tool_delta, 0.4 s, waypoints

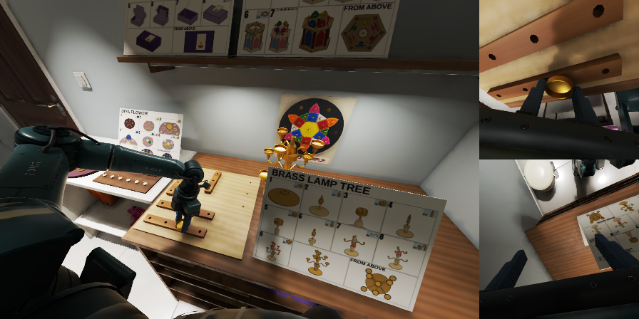R 498 142 32, 0 100 -1, -91 0 42, 110. L -206 513 336, -29 93 -24, 64 0 -77, 43. Base. Head 25 35. Camera 559, 0 57 82, 100 0 0

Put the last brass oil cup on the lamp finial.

R500500500 L498500494500500500490 B500500500 E499500
